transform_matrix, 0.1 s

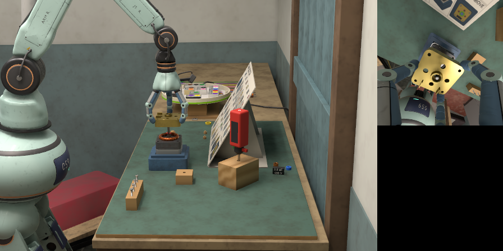R 422 54 176, 0 -2 -100, 0 -100 2, 90, tips 0 -54 146, 45 27 147, -45 27 147. Base. Camera 614 -1718 693, -7 95 -29, 100 6 -2
matrix: 1.000 0.005 -0.002 0.422 0.005 -1.000 -0.018 0.054 -0.002 0.018 -1.000 0.176; gripper: 0.090; thumb: 0.000 -0.054 0.146; index: 0.045 0.027 0.147; middle: -0.045 0.027 0.147
base: 0.000 0.000 0.000

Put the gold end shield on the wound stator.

matrix: 1.000 0.005 -0.001 0.422 0.005 -1.000 -0.017 0.054 -0.002 0.017 -1.000 0.174; gripper: 0.075; thumb: 0.000 -0.035 0.144; index: 0.013 0.014 0.140; middle: -0.013 0.013 0.140
